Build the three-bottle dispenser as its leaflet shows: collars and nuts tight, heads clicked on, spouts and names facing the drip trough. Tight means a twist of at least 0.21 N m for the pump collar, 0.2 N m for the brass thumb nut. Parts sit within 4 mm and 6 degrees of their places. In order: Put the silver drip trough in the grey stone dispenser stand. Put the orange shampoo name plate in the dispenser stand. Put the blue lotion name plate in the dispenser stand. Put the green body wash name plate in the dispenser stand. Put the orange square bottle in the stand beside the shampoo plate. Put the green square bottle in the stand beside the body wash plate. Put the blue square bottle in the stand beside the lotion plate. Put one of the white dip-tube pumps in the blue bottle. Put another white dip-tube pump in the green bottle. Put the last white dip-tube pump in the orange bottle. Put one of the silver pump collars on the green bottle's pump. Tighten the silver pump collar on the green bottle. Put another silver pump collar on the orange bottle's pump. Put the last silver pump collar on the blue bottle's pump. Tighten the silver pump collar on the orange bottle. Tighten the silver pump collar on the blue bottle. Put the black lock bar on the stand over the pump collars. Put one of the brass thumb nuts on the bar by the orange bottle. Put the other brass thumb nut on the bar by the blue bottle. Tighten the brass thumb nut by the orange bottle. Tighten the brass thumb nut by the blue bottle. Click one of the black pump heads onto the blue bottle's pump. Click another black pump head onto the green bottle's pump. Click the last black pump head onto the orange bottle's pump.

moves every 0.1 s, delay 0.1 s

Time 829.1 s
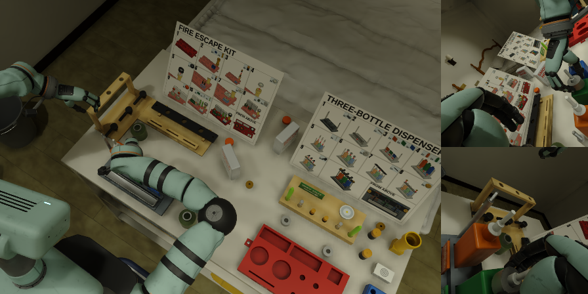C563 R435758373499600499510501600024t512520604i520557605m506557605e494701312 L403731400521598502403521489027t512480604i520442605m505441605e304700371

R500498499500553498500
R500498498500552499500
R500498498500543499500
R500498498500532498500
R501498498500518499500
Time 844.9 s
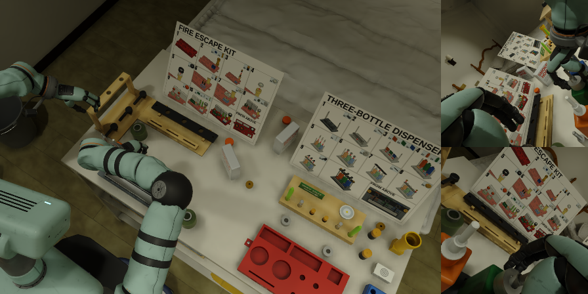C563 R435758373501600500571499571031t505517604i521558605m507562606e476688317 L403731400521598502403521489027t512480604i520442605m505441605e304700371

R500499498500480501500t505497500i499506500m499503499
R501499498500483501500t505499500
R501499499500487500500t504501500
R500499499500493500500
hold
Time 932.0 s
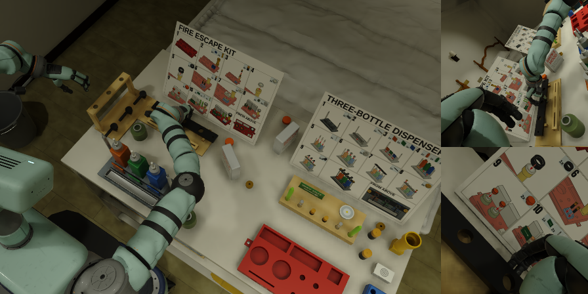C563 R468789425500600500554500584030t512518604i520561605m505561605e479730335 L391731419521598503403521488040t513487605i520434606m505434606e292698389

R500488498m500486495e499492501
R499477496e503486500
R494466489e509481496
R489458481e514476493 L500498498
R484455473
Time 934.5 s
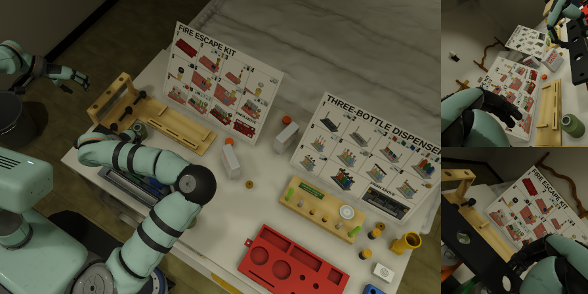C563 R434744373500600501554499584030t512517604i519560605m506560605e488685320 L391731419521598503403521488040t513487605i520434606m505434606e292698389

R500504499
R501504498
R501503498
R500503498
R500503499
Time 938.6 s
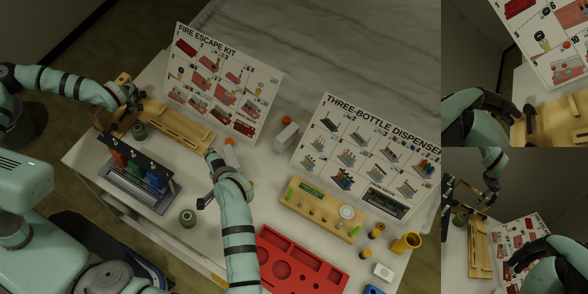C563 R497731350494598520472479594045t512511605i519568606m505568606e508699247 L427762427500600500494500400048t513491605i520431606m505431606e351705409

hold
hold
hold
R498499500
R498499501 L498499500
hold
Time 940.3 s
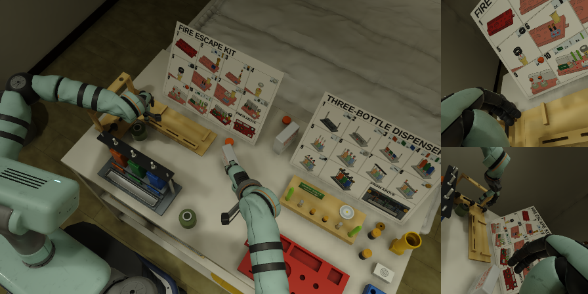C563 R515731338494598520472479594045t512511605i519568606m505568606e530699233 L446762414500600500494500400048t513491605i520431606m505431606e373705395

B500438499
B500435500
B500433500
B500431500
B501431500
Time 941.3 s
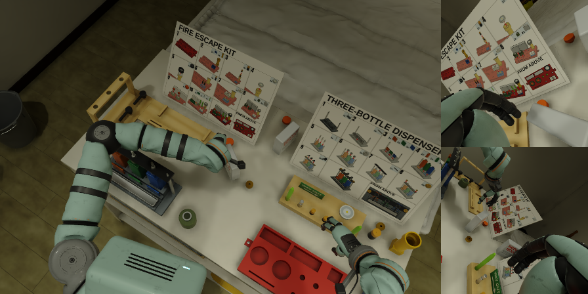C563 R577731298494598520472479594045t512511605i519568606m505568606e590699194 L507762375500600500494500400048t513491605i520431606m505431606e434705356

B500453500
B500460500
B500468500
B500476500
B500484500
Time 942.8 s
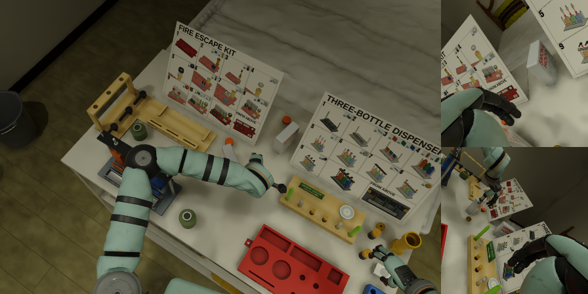C563 R598731285494598520472479594045t512511605i519568606m505568606e609699182 L529762361500600500494500400048t513491605i520431606m505431606e453705344

R489496515498513500500 L495523502
R491499522497521499500 L494533504500499500500
R495504528497528499500 L495538504
R502509532498532500500 L496534503
R508514534498533500500 L496525501500500499500
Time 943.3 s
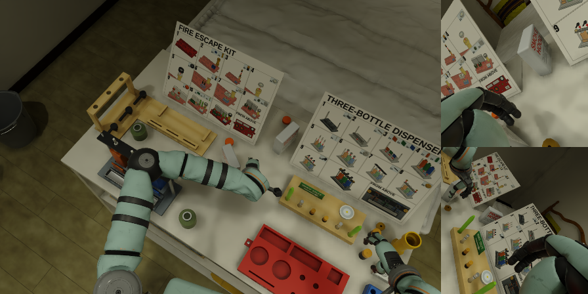C563 R595732296501599515508485599048t512509605i520569606m505569606e614701197 L527778363499600500495500400048t513491605i520431606m505431606e453715345

R514519535497533500500 L498512499
R518524536497533500500
R522529535498533500500 L499499499
R526533533498533501500
R529536529498532501500
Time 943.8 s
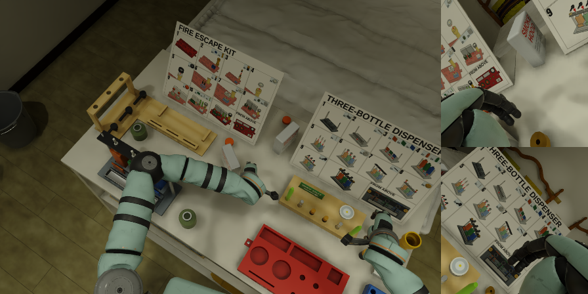C563 R606746315505600507565491576048t512509605i520569606m505570606e613707226 L526784363500600500495500400048t513491605i520431606m505431606e453717345

R531539526498532501500
R531541521498533502500
R531543515499533502500
R529543507500532502500
R526541500500529502500
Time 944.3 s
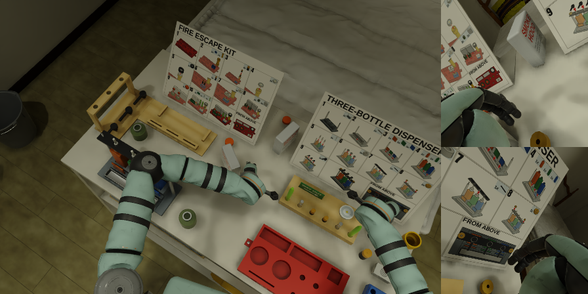C563 R622766327503600501596497529048t512509605i520569606m505570606e606716245 L526783363500600500495500400048t513491605i520431606m505431606e453717345

R521534495500521501500
R514526492500513501500
R507513494500506500500
R502503497
hold
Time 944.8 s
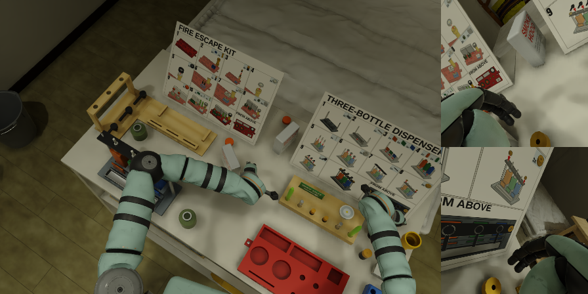C563 R632783326500600500600500495048t512509605i520569606m505570606e599726253 L526783363500600500495500400048t513491605i520431606m505431606e453717345

L499498500
hold
hold
R499498497 L500498499
hold
R500498498 L500498498
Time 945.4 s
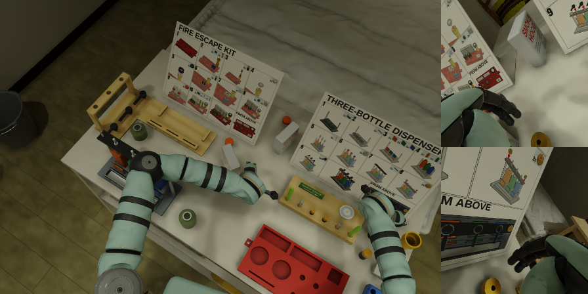C563 R632783326500600500600500495048t512509605i520569606m505570606e600726253 L526783363500600500495500400048t513491605i520431606m505431606e453717345

hold
hold
hold
L500506499t500494500i500504500m500505500
L500514499
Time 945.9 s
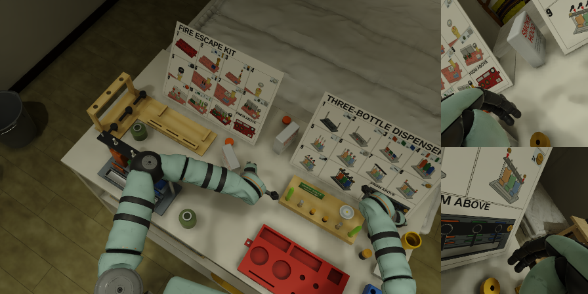C563 R632783326500600500600500495048t512509605i520569606m505570606e600726253 L526784363500600500495500400048t513491605i520431606m505431606e453717345

L499517499i500505500m500505500
L499516500t500496500i500505500m500506500
L500513499t500496500i500506500m500506500
L499509498t500496500i500506500m500506500
L499503499t500496500i500507500m500506500
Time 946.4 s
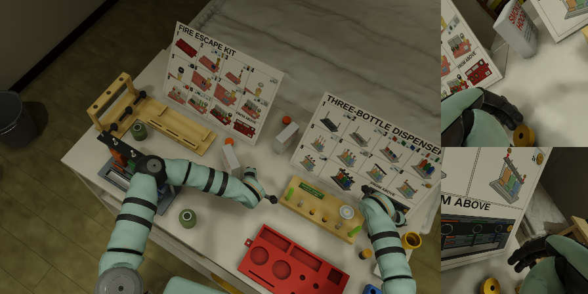C563 R632783326500600500600500495048t512509605i520569606m505570606e600726253 L527793363500600500495500400031t513483605i520439606m505440606e455723344

Lt500496500i500507500m500506500
Lt500496500i500507500m500506500
Lt500495500i500507500m500506500
Lt499500500i500507500m500501500
L499499499t500492498i499504498m500504498
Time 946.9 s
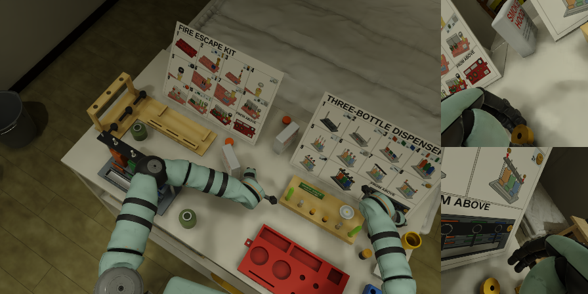C563 R632783326500600500600500495048t512509605i520569606m505570606e600726253 L527793363500600500495500400021t513480605i521447606m505446606e455723344

Lt501484495i498506497m500507496
Lt502480494i498507497m500508496
Lt501485496i499506498m500507497
hold
L499495499
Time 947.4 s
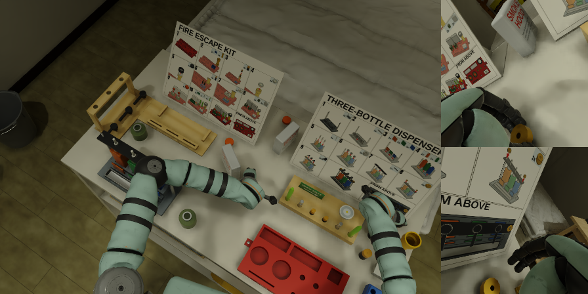C563 R632783326500600500600500495048t512509605i520569606m505570606e600726253 L527794363500600500495500400019t513478604i520448606m505447605e455723344

L499481499
L498464500
L494450500500498500500
L489441501500497500500t501484496i498508498m500508497
L483438503500496500500t501482495i498509497m500509496e483463498
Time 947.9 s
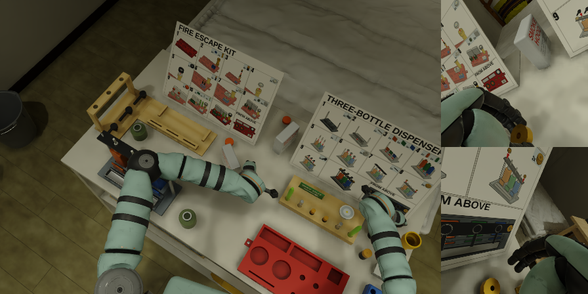C563 R632783326500600500600500495048t512509605i520569606m505570606e600726253 L525777364500600500497500400019t513478604i520448605m505447605e452715345

L475439505500494501500t501480494m500510496e478463496
Re497498503 L467443507499494501500e472468494
L459449509499494501500m499510496
L452455510500494501500t502480494
L446462511500494501500
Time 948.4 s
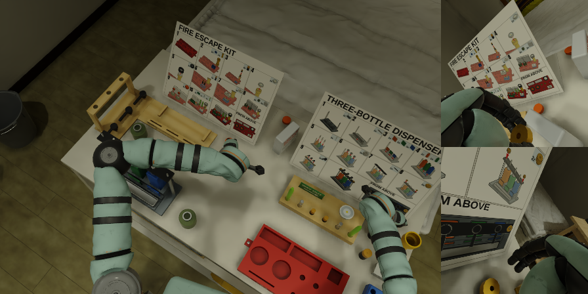C563 R632783326500600500600500495048t512509605i520569606m505570606e600725253 L508747368500600500507500400019t513478604i520448605m505447605e436696342

L442470513499494500500
L440476514499494500500
L438482514500493501500
L436487514500493501500
L435492514500494501500
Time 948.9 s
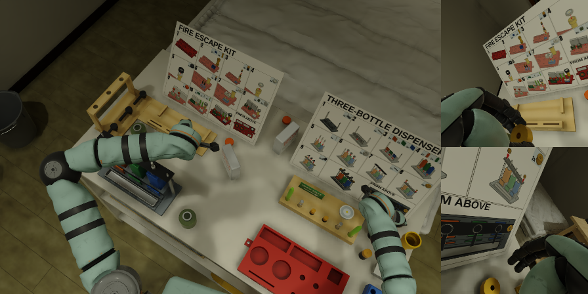C563 R632783326500600500600500495048t512509605i520569606m505570606e600725253 L475733375501600500518500402018t514478604i520448606m505447605e409692333

L436496514500494501500
L436500514500494501500
L436502514500494501500
L437505513500493501500
L438508513500493500500
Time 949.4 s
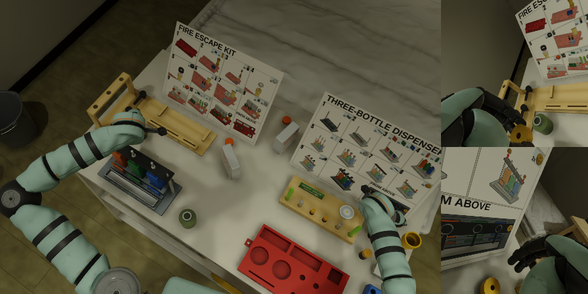C563 R632783326500600500600500495048t512509605i520569606m505570606e600725253 L436734385500600500531500405018t514478604i520448606m505447605e385695313

L439511513501493500500
L443513512501492501500
L455514509500492501500
L468512506500492500500t500480493e498504499
L484506503501495500500
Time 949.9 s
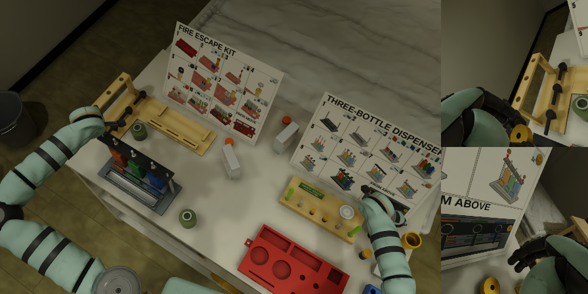C563 R632783326500600500600500495048t512509605i520569606m505570606e600725253 L409742391500600499543499410018t514478604i520448606m505447605e380695306

L496500500
hold
hold
hold
hold
L502498498
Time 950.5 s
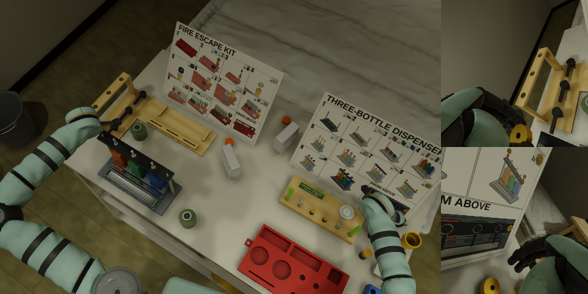C563 R632783326500600500600500495048t512509605i520569606m505570606e600725253 L407743392500600500545500411018t513478604i520448606m505447605e379696305

hold
hold
hold
L501498498500500501500
L502499496
L502500496501500501500
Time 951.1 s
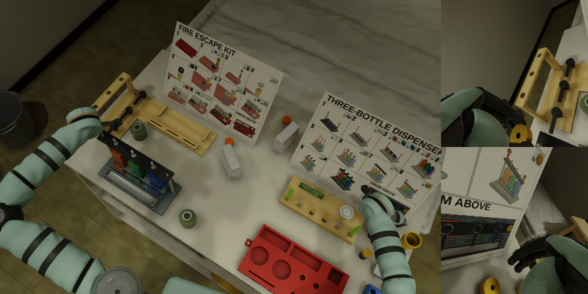C563 R632783326500600500600500495048t512509605i520569606m505570606e600725253 L407743392500600500545500411018t513478604i520448606m505447605e379696305

L501502497
L501503498
L500503498
L500503499
L500502499
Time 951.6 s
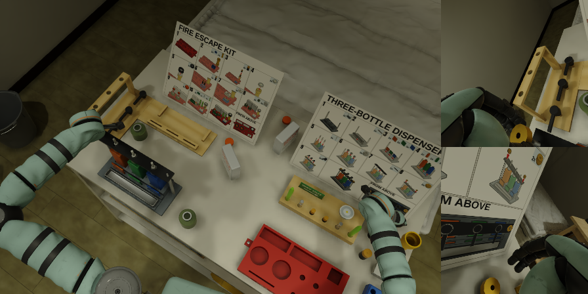C563 R632783326500600500600500495048t512509605i520569606m505570606e600725253 L408745391499600501545501411018t513478604i520448606m505447605e379696305

L501502498
L501503498
L500503498
L500503499
L500502499
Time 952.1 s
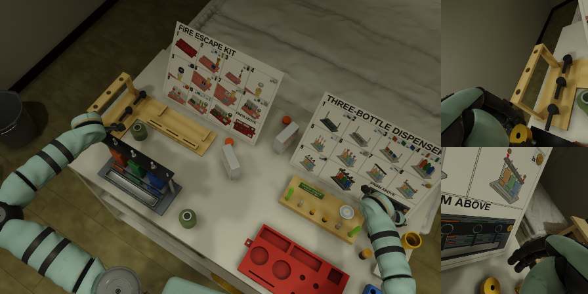C563 R632783326500600500600500495048t512509605i520569606m505570606e600725253 L408748391499600501545501411018t513478604i520448606m505447605e379696305

L500502498
L500503498
L500503499
L501501499
L500499498
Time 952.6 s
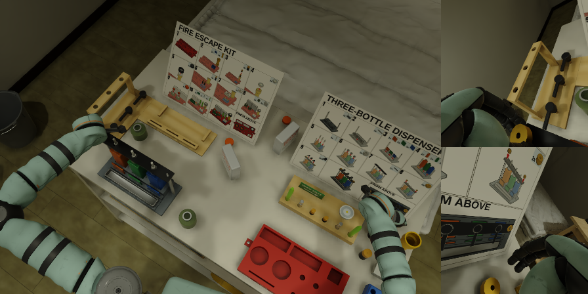C563 R632783326500600500600500495048t512509605i520569606m505570606e600725253 L408750391499600501545501411018t513478604i520448605m505447605e380696305

hold
hold
R500506498t500503500i500498500m500496500 Lt500486496i499507498m500508497
R500513499t500506500i500496500m500494500 Lt500495499i500502499m500503499
R500516499i500496500 Lt500501500i500499500m500499500
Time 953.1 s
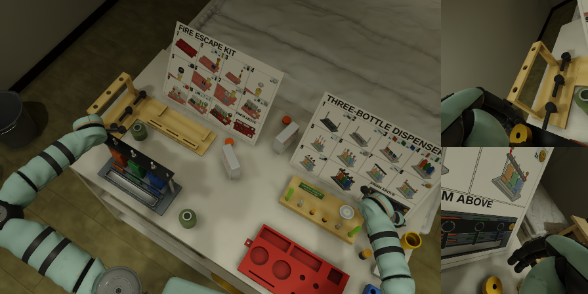C563 R632785326500600500600500495046t512510605i520569606m505568606e599726253 L408751391499600501545501411019t513478604i520448606m505446605e380696305

R500515499t500505500i500495500m500494500 L501496499t500501500i500499500m500499500
R500512498t500504500i500494500m500494500 L501487498t500502500i500498500m500498500
R500509498t500504500i500494500m500494500 L501478498500501500500t500502500i500498500m500498500
Rt500504500i500494500m500494500 L504476496501506500500t500505500i500493500m500494500
Rt500504500i500494500m500494500 L510478494502513500500t500506500i500491500m500492500
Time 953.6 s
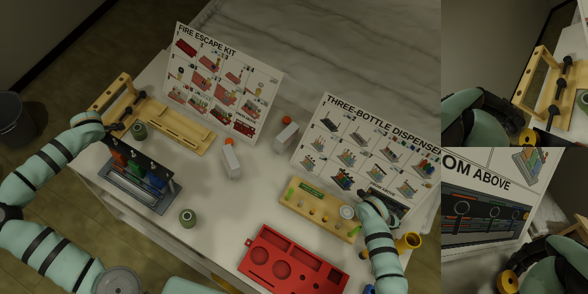C563 R632793326500600500600500495029t512517605i520560606m505558606e597730254 L409744390499600501542502409026t513482604i520444606m505443606e379695304

Rt500505500i500493500m500494500 L522481489502522501500t500504500
Rt500505500i500493500m500493499 L533483484503530501500
Rt500501500i500493500m500498499 L544485478503533500500e495505493
Rt500502500i499498500m500497499 L553485475503533499500
Rt501510497i499496498m500495497 L557487474503531499500
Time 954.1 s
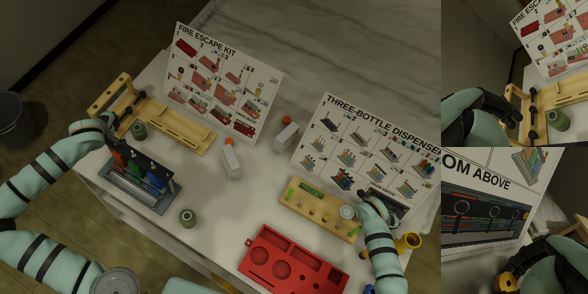C563 R632793326500600500600500495022t512519605i521552606m506554606e597730254 L426736383500600507495507400037t513486604i520436606m505436606e376696299

R500499498t502519495i498494497m499492497 L558489473503530499500
Rt502518495 L559490472502529498500
Rt501516496i499493498m499492497 L559490472502528498500
Rm500491497 L558491472502529498500
L558493472501530497500
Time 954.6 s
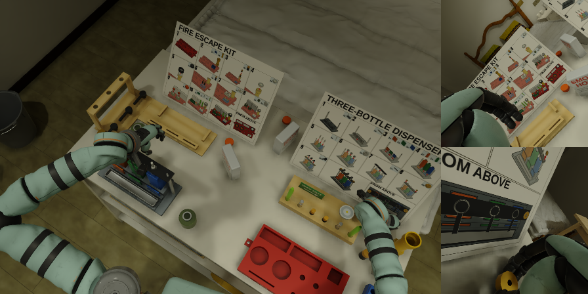C563 R632793326500600500600500495019t513521604i520553605m505553606e597730254 L458731369506599511443512419037t513486604i520436606m505436606e379696304

L558495473501531496500
L556496474502533496500
L548498478501533496500
L537500482501532496500
L525502488501526497500
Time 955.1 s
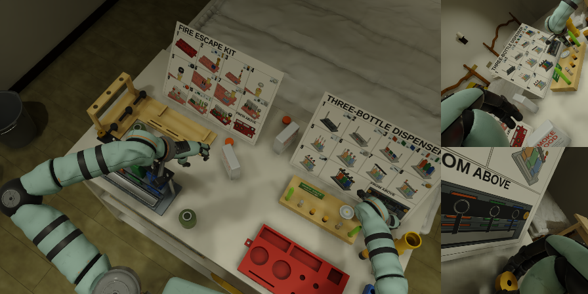C563 R632793326500600500600500495019t513521605i520552605m505553606e597730254 L488729355518598506406519471037t513486604i520436606m505436606e390694319

L514502493500519497500
L506501496499510498500
L502500498500503499500
hold
hold
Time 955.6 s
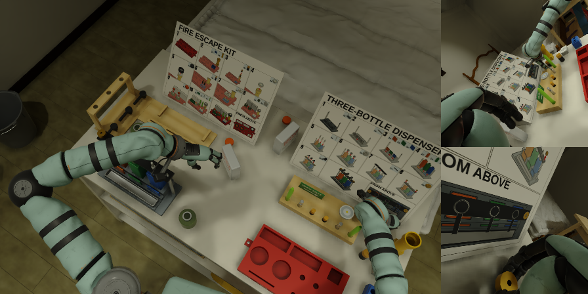C563 R632793326500600500600500495019t513521605i520552605m505553606e598730254 L492731353521598503403521489037t513486604i520436606m505436606e393694322

hold
L500498499
L499498499
L499499499
L499499498
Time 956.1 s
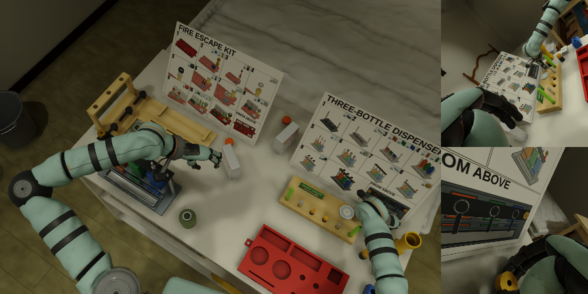C563 R632793326500600500600500495019t513521605i520552605m505553606e597730254 L492731353521598503403521488037t513486604i520436606m505436606e393694322

Rt499516496
hold
hold
R497488503500497500500
R494477509500491500500
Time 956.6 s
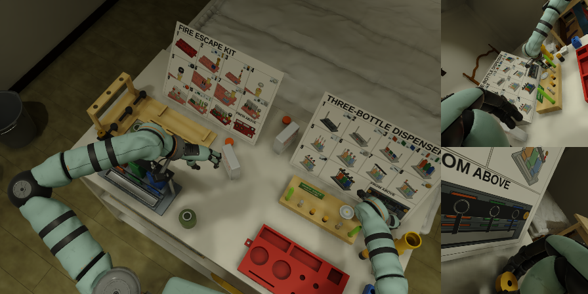C563 R632791327500600500600500497019t512521605i520552605m505553606e598729254 L492731353521598502403521488037t513486604i520436606m505436606e393694322

R490474510501481500500
R485474509501472500500
R481474508500467500500t502517495
R478473507500465501500t502519494i498492497m500490495
R475472504500465501500t502521494i498491497m499489495e512487483
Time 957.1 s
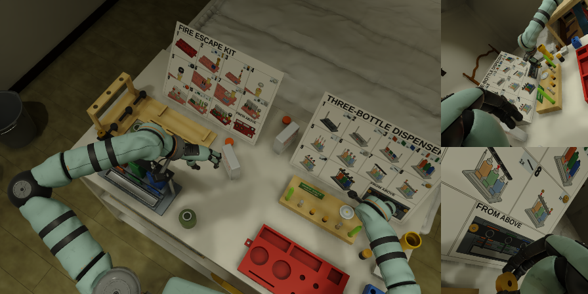C563 R624779332501600500591499542019t512521605i520552605m505553606e603724249 L492731353521598502403521488037t513486604i520436606m505436606e393694322

R472472502500465500500t502521493m499488495e511487483 Le504497502
R469472500500465501500e509490484
R466471498500465501500e507492486
R465471496500464501500e505493489
R464473495500464501500e504494490
